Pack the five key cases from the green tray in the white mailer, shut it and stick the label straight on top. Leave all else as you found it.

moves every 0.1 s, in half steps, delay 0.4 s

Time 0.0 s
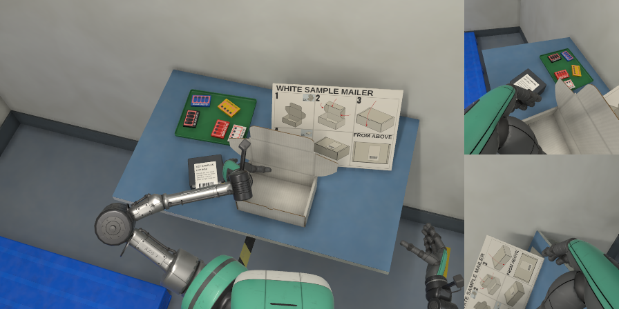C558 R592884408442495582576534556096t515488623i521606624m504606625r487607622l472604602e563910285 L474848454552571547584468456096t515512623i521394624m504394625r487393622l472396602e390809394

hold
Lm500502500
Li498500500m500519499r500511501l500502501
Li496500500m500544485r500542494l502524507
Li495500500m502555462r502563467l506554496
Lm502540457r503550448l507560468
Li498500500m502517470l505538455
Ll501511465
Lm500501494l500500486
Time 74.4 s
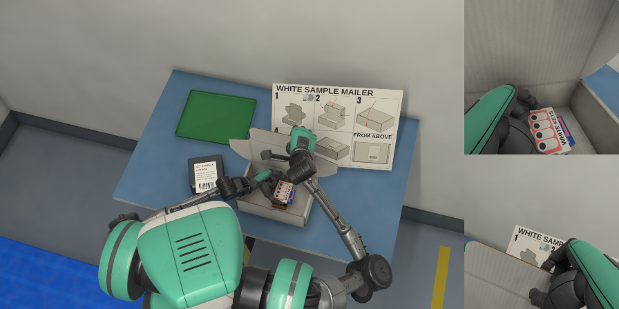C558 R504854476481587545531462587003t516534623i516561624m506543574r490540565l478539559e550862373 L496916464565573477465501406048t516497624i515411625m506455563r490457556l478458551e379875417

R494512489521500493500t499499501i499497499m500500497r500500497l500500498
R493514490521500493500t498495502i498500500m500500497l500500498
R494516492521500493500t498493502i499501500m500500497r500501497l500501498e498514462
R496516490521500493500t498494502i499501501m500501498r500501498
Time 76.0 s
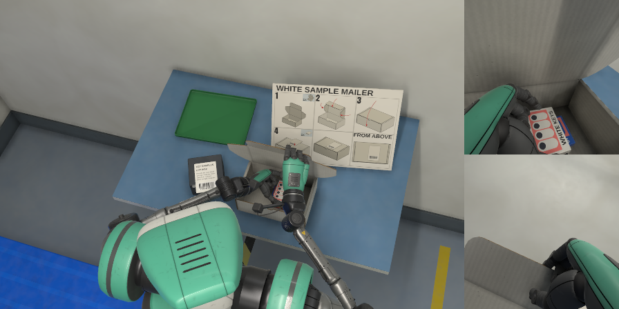C558 R501858467497545589515412545009t515531624i514568627m506543573r490541569l478540558e543878343 L496916464565573477465501406048t516496624i515411625m506455563r490457556l478458551e379875417

R499528501520498494500i502489498r501499499e494504494
R499526499521498496500i502489498r501499498e516492504
R497532494520498494500i502488497r500499498e524486510
R496548490513498496500r500499498e521488507
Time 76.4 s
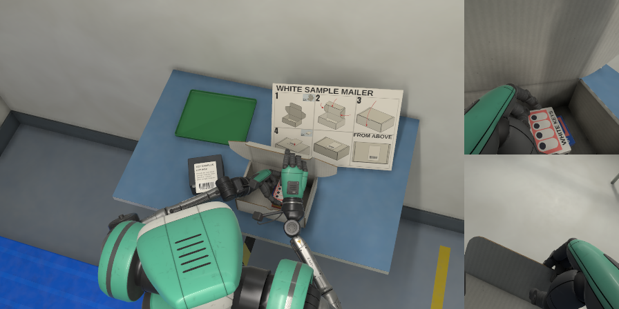C558 R501861466500532595510406532009t515531624i515567626m507543574r490540570l479540559e534883337 L496916464565573477465501406048t516497624i515411625m506455563r490457556l478458551e379875417

R496564490i502488497e514492503
R497572497500498500500i502487497r500501499e506498506
R501570504500498500500i501489497r500501500e500500511
R503562511
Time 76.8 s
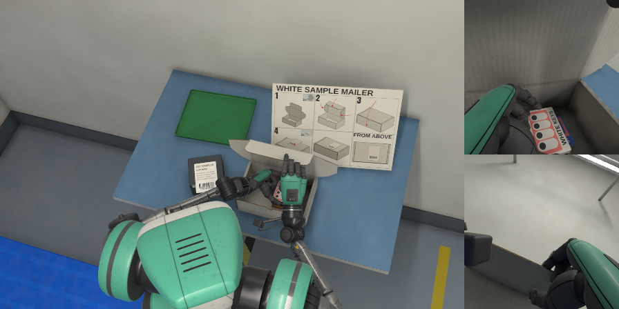C558 R500865464501517598506402517008t515531624i515566626m507543574r491539567l479540559e535882337 L496916464565573477465501406048t517497624i515411625m506455563r490457556l478458551e379875417

R504550516r500501500
R504532513i501494499
Ri500497499
Ri500499500
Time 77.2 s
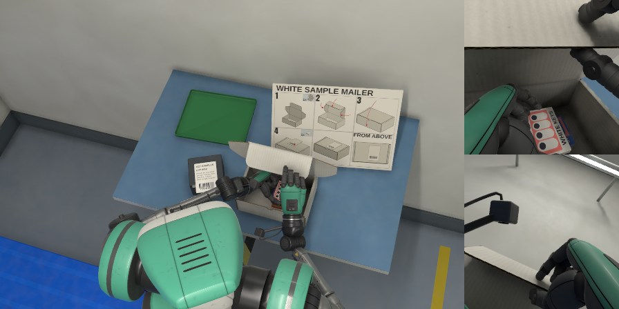C558 R500878463500516599505401516005t515531625i516559625m507543574r491539566l479540559e537882337 L496916464565573477465501406048t517497624i515411625m506455563r490457556l478458551e379875417

Ri500500499
R501500499t500498500i499503500 Lt498492500i501508500
R496488484t500493500i499510500 L500502500t499497500i500503500
R490474468t500491500i499514501 L500500500t500501500i500499500
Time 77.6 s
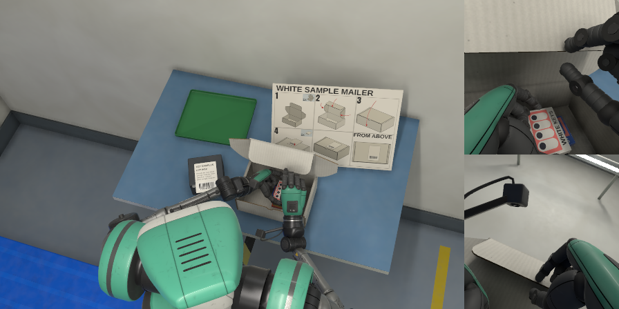C558 R500884465500516599505401516004t515531624i516557624m506543574r491540566l479540559e536882340 L496916464565573477465501406048t517497624i515411625m506455563r490457556l478458551e379875417

R487458459i499513500 Lt500501500i500498500
R484450459t500496500i499509500 L500496500t500502500i500498500
R486450466 L497484500t500502500i500498500
R490458473i500501500 L496472501t500505500i500495500m500500502r500501501l500501501
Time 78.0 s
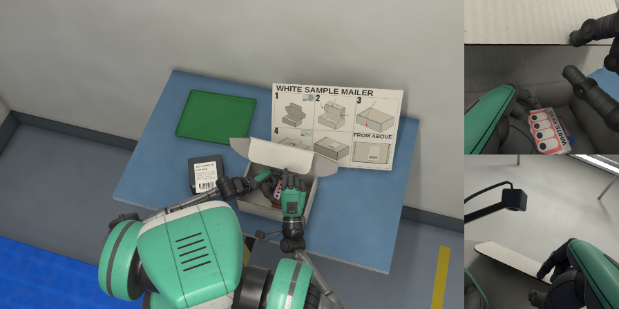C558 R499882463500517599505402517011t515527625i515564624m506543574r491540566l479540559e536882339 L496916464565573476465501406049t517497624i515411625m506455563r490457556l478458551e379875417

R494474486i500498501 L493466501t499505500i500494500m500501506r500501502
Ri501497501 L493466501r500502506l501502505
L494476503m500500506r500501504l501501504
Ri500498500 L499490501m500500506r500501506
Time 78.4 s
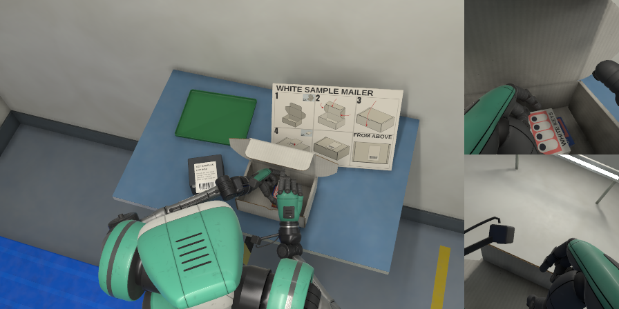C558 R497873455500517599505402517022t515522624i514576625m506543574r491540566l479540559e538880331 L496914464565573477465501406053t517500624i515408625m506455563r490457556l478458551e378875417

Lr500501505l501501503
hold
R501500499499500501500 L499498499t500495500i500504500m500500501l500500503
R511502497496498507500 L492494497500498497500t500489500i500510500r500500501l500500502
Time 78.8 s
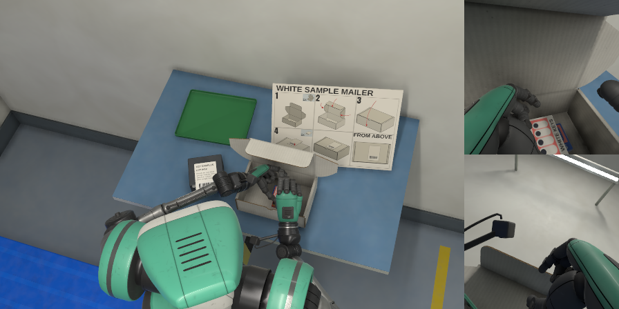C558 R496870454500517599505402517022t515521625i515573626m506543574r491540566l479540559e538880330 L494909465564573477465501406060t516504624i515403625m506456570r490459561l478460555e376874418

R524504496493496513500 L482488496499494496500t499486500i500514500e477498494
R538506493489496523500 L469482494500492494500t499486500i500513500
R549510493486496528500e518480473 L458476494499492493500t500487500i500513500
R558510493483494531500e521476470 L449472497499490490500t500489500i500511500
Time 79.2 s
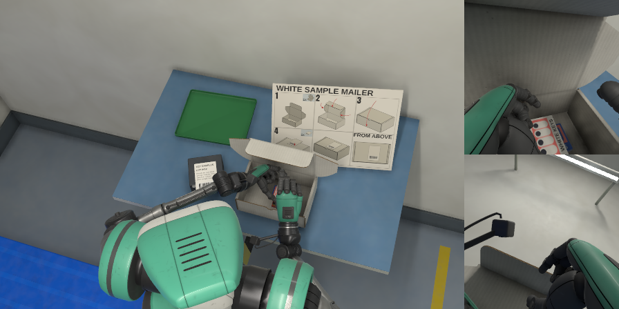C558 R496870454499517599506402517021t515521625i515573626m506543574r491540566l479540559e538880329 L494909465565573477465501406056t516501624i515405625m506456574r490460565l479461559e376874418

R559508494482494533500e527472473 L443470500499488490500t500498500i500504500m500500499
R558510496480494531500 L441474503499488490500t500502500m499500500
R558510498480496531500 L441472509500488489500t500498500i500502500
R559510500480496531500 L441474514500488489500m500500501
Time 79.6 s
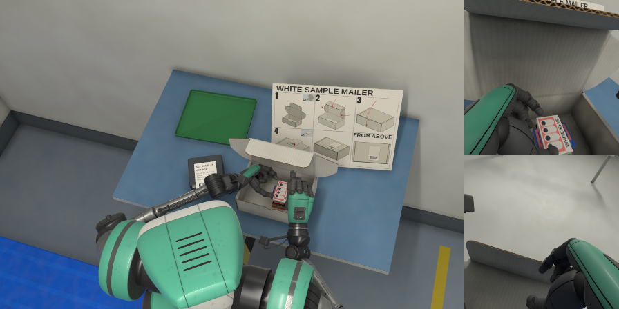C558 R505872453492525597521406526021t515521625i515573626m506543574r491540566l479540559e542877326 L487904464569569480471502404030t515484624i515423625m506456574r490460566l479461559e370873416

R558508501482496533500 L441476517499488490500t500496500
R558508504482496533500 L442476521499488490500t500497500i500504500m501500500
R555508507480496531500 L442478524499486490500t500499500i499500500
R554508508480496531500 L445478530499486490500t500497500i500502500
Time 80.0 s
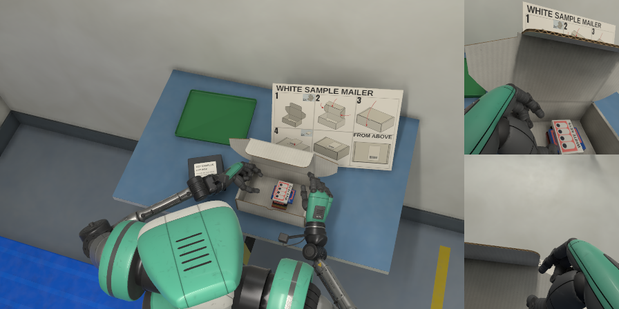C558 R517875452481535592540418540021t515521625i515573626m506543574r491540566l479540559e548870321 L475898466576564487480504402026t515482624i515426625m506457574r490460566l479461559e359871410

R552508510480496531500 L446480534500486489500t499500500i500499500
R551508514480498531500 L451480538499488487500t499500500
R548508517479498530500e530464515 L453480541499486487500t500501500
R544508518480496531500e528464520 L461480548499486487500
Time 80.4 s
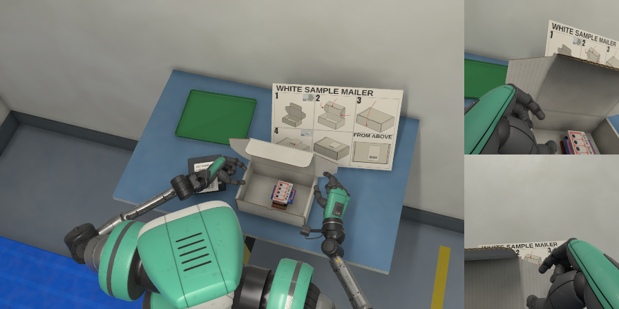C558 R528877453469541586556435552021t515521625i515573626m506543574r491540566l479540559e554863319 L463893471581558494490504401021t515479624i515429625m507457574r490460566l479461559e350867405

R541508518480496531500e530462524 L465482552500486489500
R537506523480496531500 L476480555500486489500
R533506527479496533500 L485480555497486489500
R530506530480496531500 L496482550497488489500
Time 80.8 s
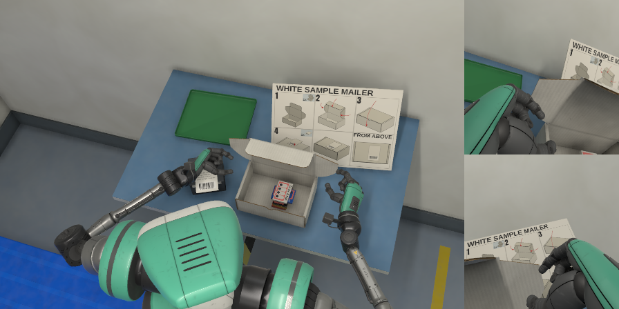C558 R537879455457545578566457561021t515521625i515573626m506543574r491540566l479540559e560856321 L453889479586551502500504400021t515479624i515428625m507457574r490460566l479461559e344863403

R526506528483496528500 L500486542499490490500
R518504521486498523500 L504490530499492493500
R511502514490500516500 L504492521500494494500
R506500506
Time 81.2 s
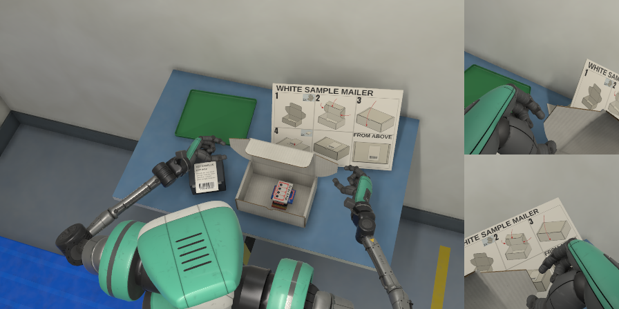C558 R544880460444543570571482568021t515521625i515573626m506543574r491540566l479540559e566847327 L448885491589544510510502400021t515479624i515428625m507457574r490460566l479461559e345864404

L500498503
L500498500
hold
Le497492503
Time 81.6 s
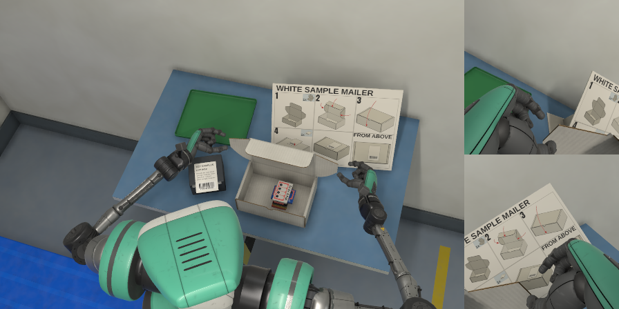C558 R547881464437540566572499570021t515521625i515573626m506543574r491540566l479540559e570840334 L449883497591539514515501401021t515479624i515428625m507457574r490460566l479461559e349867405

Le489480511
L500500500e482468518
L499504499e480464523
Le482462521
Le485464521
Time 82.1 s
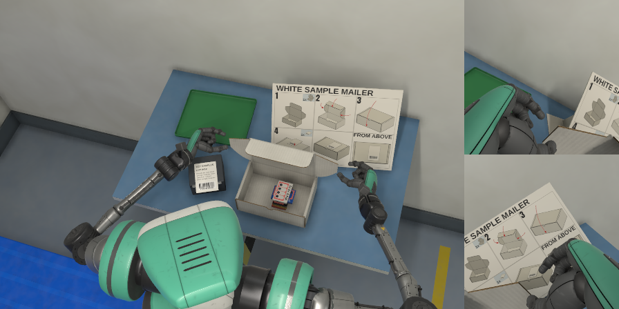C558 R547881464437541566572499570021t515521625i515573626m506543574r491540566l479540559e570840335 L449883497591540514515501401021t515479624i515428625m507457574r490460566l479461559e350867406

hold
R500500500
hold
hold
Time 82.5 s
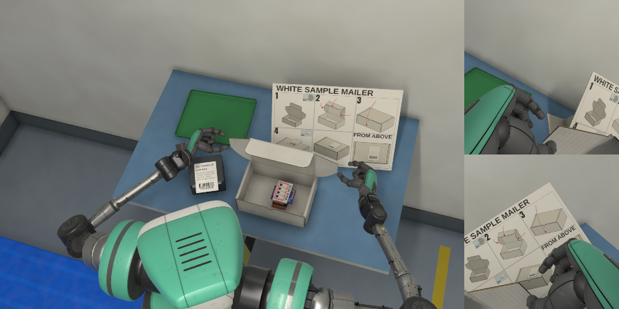C558 R547881464437541566572498570021t515521625i515573626m506543574r491540566l479540559e570840335 L449883497591539514515501401021t515479624i515428625m507457574r490460566l479461559e346860410

R484504507500498500500t500505500i500494500 L510504501500504500500t500496500i500504500
R469508514500496500500 L521508501500508500500t500495500
R459506519t500505500i500494500 L531506497500508500500i500504500
R460502517t500505500i500493500 L537504491t500496500i500504500e518506515
R460500514t500504500i501494500 L540500486t500496500i500504500m499500500e521512510
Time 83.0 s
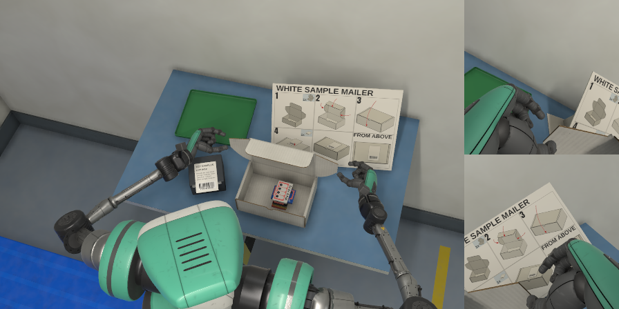C558 R547881464437541566572498570021t515521625i515573626m506543574r491540566l479540559e570840335 L449883497591539514515501401021t515479624i515428625m507457574r490460566l479461559e345857411

R466498511t500505500i501493500 L534498486t500496500i500504500e520516506
R477500506t500504500i501493500 L521498490t500496500i500505500e513514501
Rt500505500i501494500 Lt500496500i500505500e506506500
Rt500505500i501493500 Lt500496500i500505500
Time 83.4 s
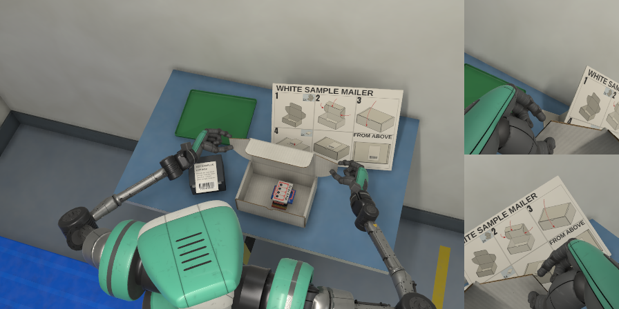C558 R540882467436541565570499571012t515527625i515566626m506543574r491540566l479540559e569843339 L455884496591539510510501401014t515474624i515433625m507457574r490460566l479461559e348858414

Rt500505500i501494500 Lt500496500i501505500
Rt500505500i500495499 Lt500496500i501505500
Rt500504498i500495498 L500500500t500496500i501505500
Rt500508497i501492497m500500498r499500499l500500499 Lt500496500i500505500
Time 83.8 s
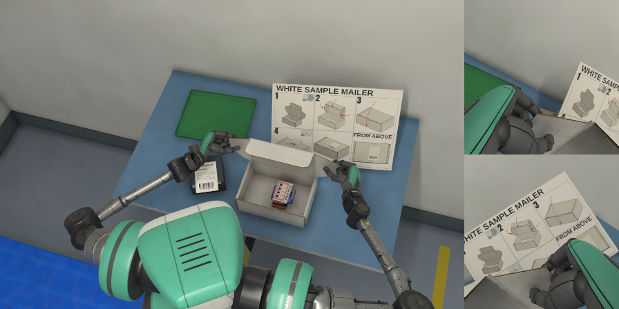C558 R535882469436541565570498571002t515533625i516557626m506543574r491540566l479540559e569845341 L460884494591539510510501401006t515469624i516438625m506457574r490460566l479461559e350860415

Rt501512495i502489496m500500497r500500497l500500497 Lt499496500i500505500
R500498500500500500500t501513496m500500497r500500497 Lt500499500i500502500
R501498499500502500500t501512496m500500497r500500497 L501500499t500495498i501505498
R499500496500514500500m500500497r500500497l501501498 L504500493500486500500t501491496i502510496m500500497r500500497l500499498
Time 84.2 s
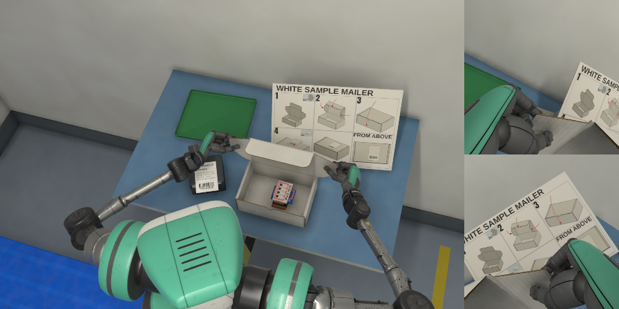C558 R535882469436541565570499571000t515535625i516552626m506543574r491540566l479540559e569845340 L460884494591539510510501401000t515464624i517444626m506457574r490460566l479461559e350860415

R493500493500530500500m500500497r500500497l501501498e487530490 L503500489500472500500t501488495i502511495l501500497
R489500486500538500500m500500497r500500497l500501498e484536490 L500498483500462500500t501489496m501500497r500500497l501500497
R486500483501540501500e480540494 L500498480500460500500m501500497r500500497l501499497
R486500483501540501500m500500497r500501497l500500498 L500500480500460497500t501490497m500500497r500500497l501500498
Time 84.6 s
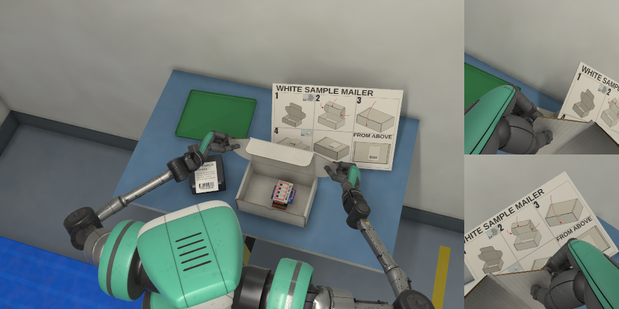C558 R535882469436541565571499571000t515537624i517551625m506543571r490540563l479540556e569845340 L460884494591539510510501401000t515463625i516447626m506457574r490460566l479461559e350860415

R484500484500540500500 L501500479500460497500m500500497r500500497l500500498
R483502486501538499500t501511497m500500497l500501498 L501500479500460500500m500500497r500500497l500500498
R482500485501538499500 L504500479500462500500
R479500485500536500500t502512496m500501498r499501499l500501499 L506500477501464499500t502490497m500500497r500499498l500499498
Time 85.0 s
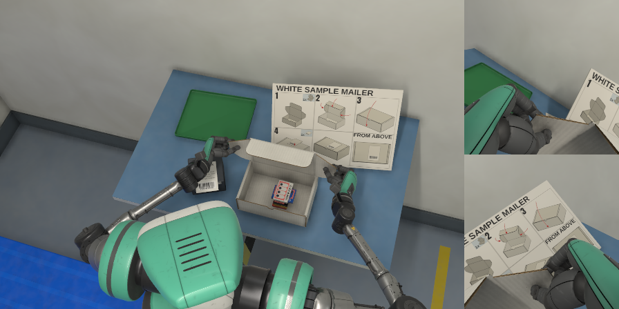C558 R534882467452541578585499553000t515536624i517551625m507543567r490540559l479541554e566851338 L460885492587540530532501405000t515461623i517447625m507457570r490460562l479461556e357873406

R473500485500532500500 L508502475501468499500
R472502486500520500500e470534518 L511502472499478499500
R469502489m500501500r500502499 L515502470m500499498r499499499l500499499
R466502492500502500500 L518502473500496500500
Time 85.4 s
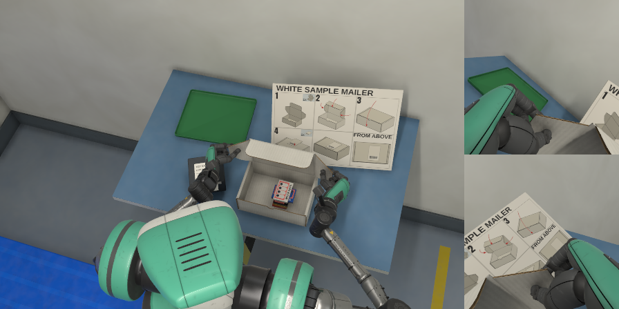C558 R532882464471540587595499532000t515536624i517551625m507543564r491541557l478541552e559861340 L460885489577540549553500415000t515461624i517447625m507456567r490460559l479460553e369883395

R465500496 L523502474
R465500499500500500500 L525500477r500499499
R466500503 L527500482
R470500504 L527500487e517502503
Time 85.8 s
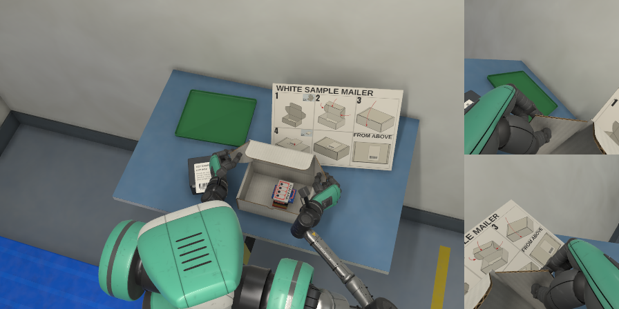C558 R528883461488540591599499514000t515539624i517552626m507545563r490542556l478542551e554869343 L461885483567540563568500427000t515460623i517447625m507456564r490459557l479459552e378888389

R473500507 L523500491e514502506
R477502509t499509497 L517500494e511502503
R482502507 L516502496e510502501
Rt498507498i503485495 Le506500503
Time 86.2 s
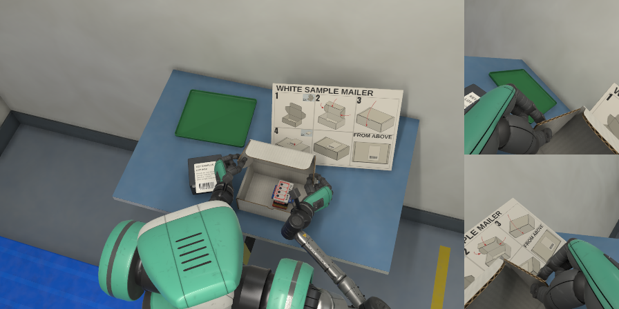C558 R522883461489540591599499512000t517538624i517552626m507545563r490543556l478542551e550872345 L466885479566540563569500428000t516460624i517447625m507455563r490458556l478459551e382889387

Lt499492497r500499499
hold
hold
R487504504504496499500 L511504494503504497500
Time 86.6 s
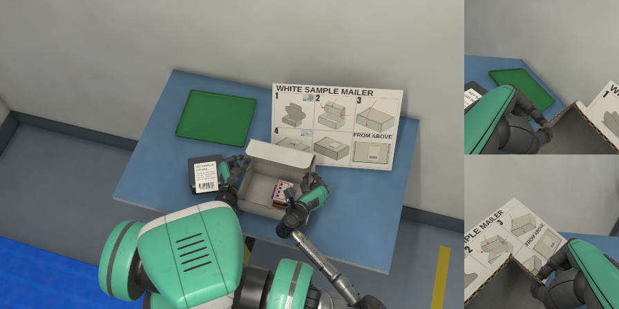C558 R519883461490540591599499511000t517539623i516555627m507545563r490543556l478542551e547874347 L468885478566540564569501428000t517460624i516445626m507455563r490458556l478459551e384890387

R484506501507496499500 L514506491507504496500
R483510494508494500500 L510510484507504496500
R483516486507494499500t497506498 L506516477504504496500t497492497i502515495
R483522480507494499500 L501524473504504496500
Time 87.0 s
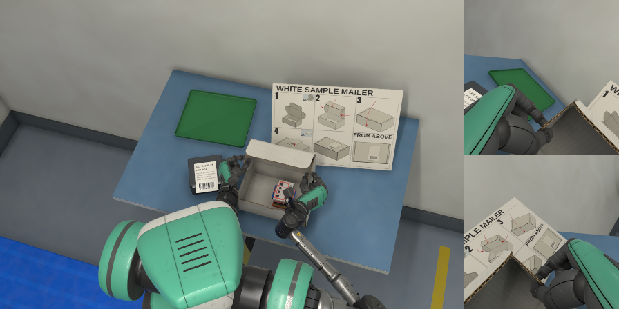C558 R519883461490540591599499511000t517539624i517557627m507545563r490543556l478542551e547874347 L468885478566540564570501428000t517460624i516445626m507455563r490457556l478459551e384890387

R482526476507494499500e506496480 L500530472506506497500
R482532476507494499500 L500536472506506497500
R482536476506492497500 L498540473506506497500
R484540479504492499500 L499542476506506497500t502491498e475496489
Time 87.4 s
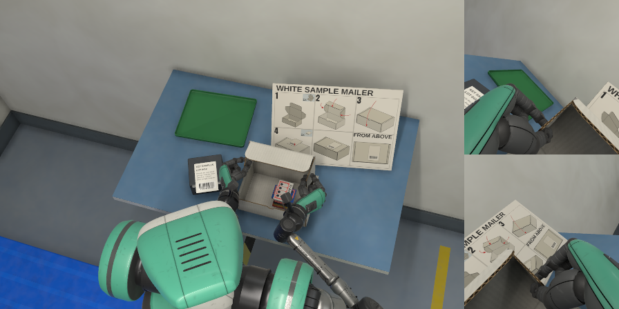C558 R517884459491536593599496511000t517539624i517558627m507545563r490543556l478542551e546875345 L468886476566535566570503429000t516461624i516443626m507455563r490457556l478459551e383890385

R489540480504492499500t502507498i501481493 L500544480504508499500
R494538483504492499500 L499540484504508499500
R496536484504492499500 L497538489
R499530487t503508498 L497530494501506499500
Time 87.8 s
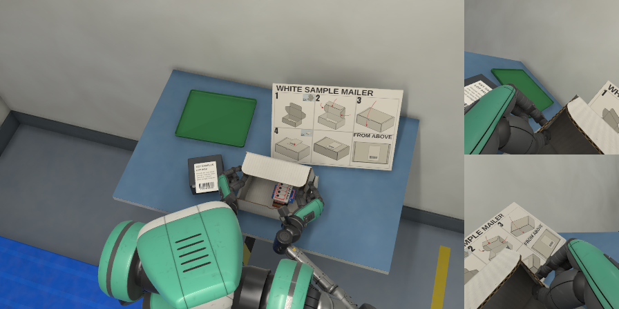C558 R515889454491531595599493511000t514538624i518559628m507545563r490543556l478542551e547875341 L467891470567530568570506428000t513462623i516443626m507455563r490457556l478459551e379889380

R504522490500494500500 L497522497
L500514500500504500500
R497508497 L503510500
hold
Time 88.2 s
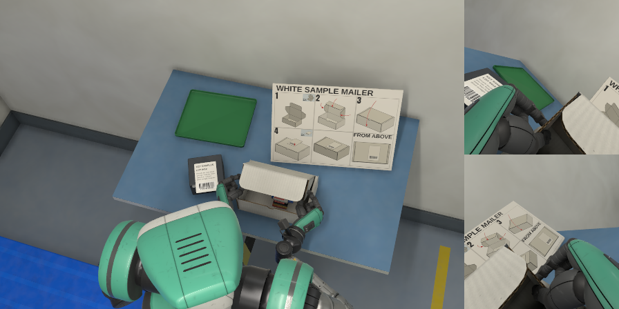C558 R515895450489526596599491513000t514537624i517557627m507545563r490543556l478542551e547875337 L465898467569526567568508427000t513462624i516443626m507455563r490457556l478459551e374889378

hold
R499504499t501506498i501488496 L504506499497500500500
R501504499t500502500i500496499 L504506499497498500500t503492497i502513495
R503504497t500499500i500501500 L506504500497494500500t503493498i502513496
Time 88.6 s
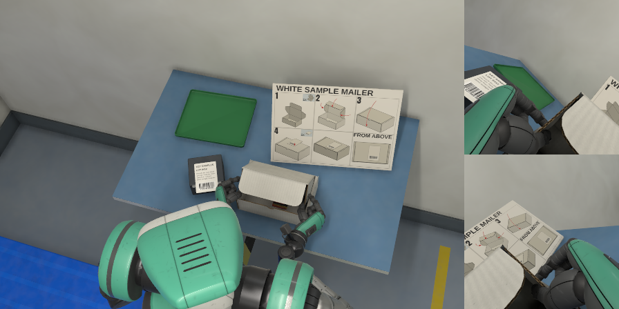C558 R516897449488526596598490515000t515538624i517555626m507545563r490543556l478542551e548874336 L464900466570524567567509427000t514462624i516444626m507455563r490457556l478459551e373888377

R501504493t500498500i500501500 L506504500497494500500t503494498i502512496
R499502476t500498500i500502500e503494477 L504504499499496501500i502511496
R494502458497498500500t500498500i500502500e503490463 L504504499499498501500t501495498
R498500453486496497500t500495500i500507499m500500502r500499501l500499501 Lr500500501
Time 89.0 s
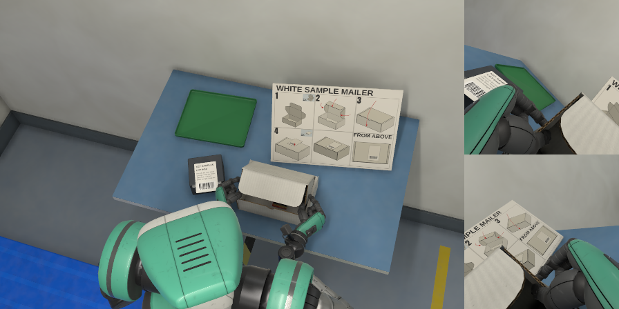C558 R516898449488526596598490515000t515538624i517556627m507545563r490543556l478542551e548874335 L464900466569524568568509428000t514461624i516444626m507455563r490457556l478459551e374889377

R504498462475492494500t500492500i499508499m500501504r500499502l500500503 Lt500495499m500500501
R511496477467490493500t500495500i499505499m500499505r500498506l500499504
R514494489465488493500t500499500i499502500m500498507r500499504l501497504
R516492499465488493500t500501500i499500500r500499506l501498505 Li501509497l500500501
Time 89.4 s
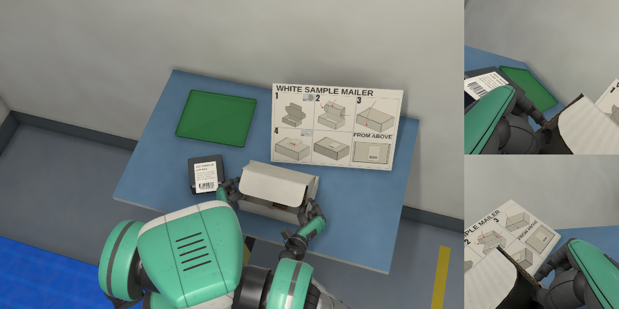C558 R516898444487527595598491516002t515535624i517558627m507545563r490543556l478542551e549872331 L464900466566525571572509431000t516462624i516445626m507455563r490457556l478459551e377889376

R518492504465488493500m500499505r500499505l501499503
R520492508465488493500m500500502
R521488513466486494500m500500502r500500502l500500502
R526486520467484496500
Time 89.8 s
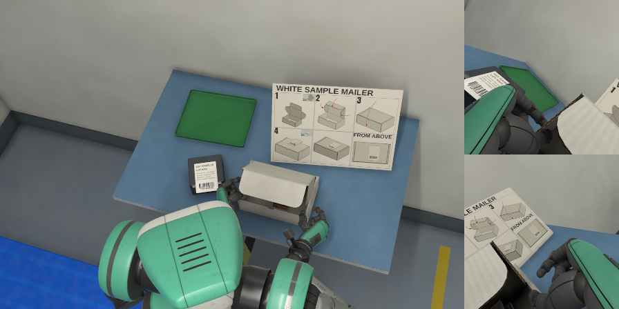C558 R517899438483547587597491524010t515529624i516565626m507544569r490541561l478540555e555865328 L464900466566525571572509431000t515462624i516445626m507455564r490457557l478459551e377889376

R528480528466482497500l500500501
R533470544470478502500
R536460561475474506500
R536452575483472511500e519468544
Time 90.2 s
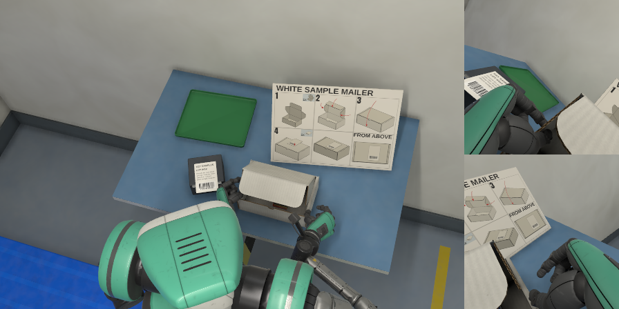C558 R521898439478567571594493535009t515529624i515565626m507543573r490540565l479539559e561858331 L464900466566525571572509431000t515462624i516445626m507455564r490457557l478459552e377889376

R527444583490472518500
R509446579494470523500
R489454571496470524500
R468466555494470520500
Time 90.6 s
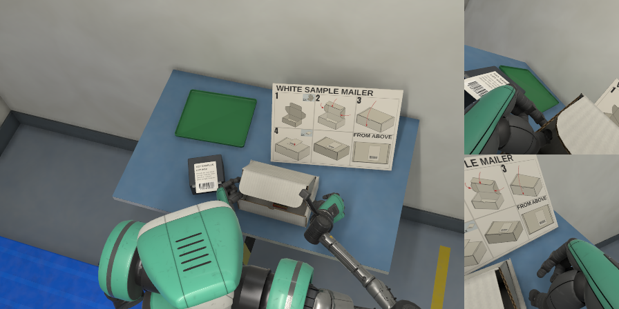C558 R527892447469580551587502549009t515529624i515565626m507543574r490540566l478539560e566851337 L464900466566525571572509431000t515462624i516445626m507455564r490457557l478459552e377889376

R449474540490470518500
R431484527487468516500
R422490519486468514500
R422500507484472510500
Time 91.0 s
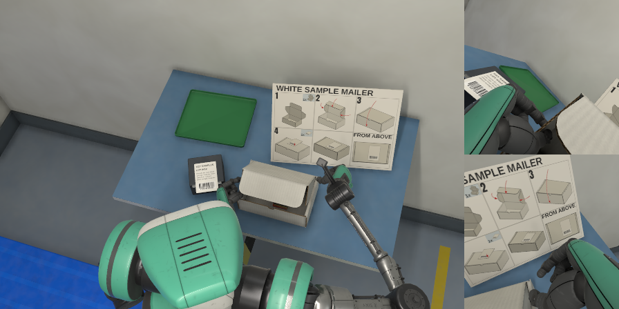C558 R529883461451578540576515564009t515529624i515565626m507543574r490540566l478539560e567849348 L465900466566525571572509431000t515462624i516445626m507455564r490457557l478459552e377889376

R429506497486476509500
R450512487492484506500
R473516482494492503500
R489512486
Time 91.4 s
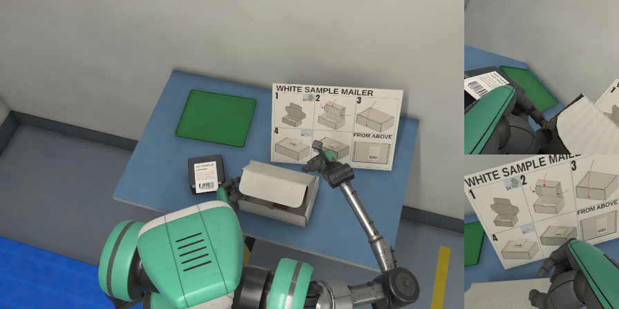C558 R515877468434572518555530578009t515529624i515565626m507543574r490540566l479539560e563852360 L465900466566525571572509431000t515462624i516445626m507455564r490457557l478459552e377889376

hold
hold
hold
R503500494 Lt500497499i501505498
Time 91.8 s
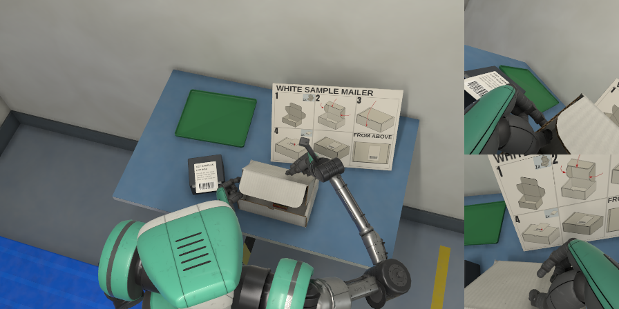C558 R504879466429571505543538582009t515529624i515565626m507543574r490540566l479539560e560854365 L464900466566525571572509431000t515462624i516446626m507455564r490457557l478459552e377889376

R503500492503502500500 L503502497t500499500i500499500
R501498493 Lt500501500
L500502494t500502500i500499500
Rt499499500 L493502479t500503500i500499500
L483502460499504501500t500503500i500498499
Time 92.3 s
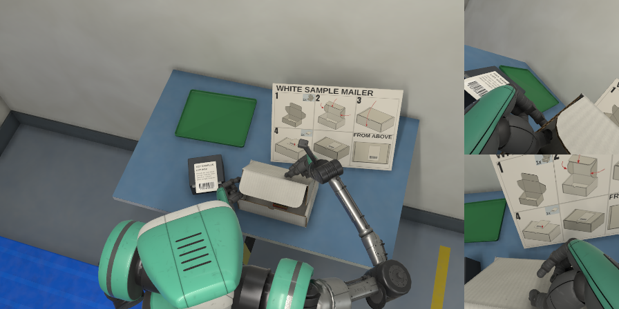C558 R504880465429571504543538582009t515529624i515565626m507543574r490540566l479539560e560855365 L465900466566525571572509431000t515462624i516445626m507455564r490457557l478459552e377889376

L467502445496512501500t500507500i499492499m500500502r500501502l500500502e438480478
Rt499499501 L457498441493520504500t500505500i499492499m500499504r500502506l501503503e412466483
R499500499 L460494449490528507500t500504500i499495500m500500505l501502504
Rt499498501 L470488459489532509500m500500504r500500504l500500502
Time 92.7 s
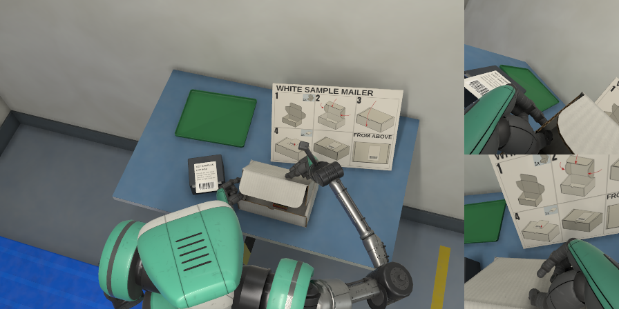C558 R504880464429570506544537582008t515530624i515565626m507543574r490540566l479539560e560855363 L464901464566525571571508430000t515464624i516442626m507455564r490457557l478459552e376889375

Rt499497500 L484482462492534509500i500501500m500502505r500500502l500500502
L498474459496534507500r500500502l500500502
L521460453501532507500i500501500m500501504
L544446450510528507500r500500502l500500502
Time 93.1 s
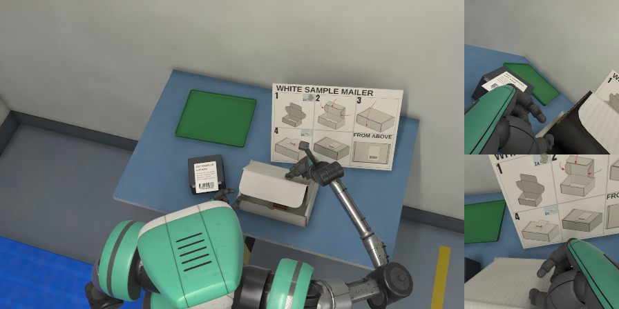C558 R504880464429570506544537582008t515531625i515565626m507543574r490540566l479539560e560855363 L457900453573531560562507422010t515470624i515435625m507455568r490459562l479461555e360883371

L564438459511522508500r500501501e518514521
Rt499497501 L573436474507516510500r500501501e545534528
L576438500496508513500l501500501e575548538
Rt498497500 L572446521484502516500e599554548
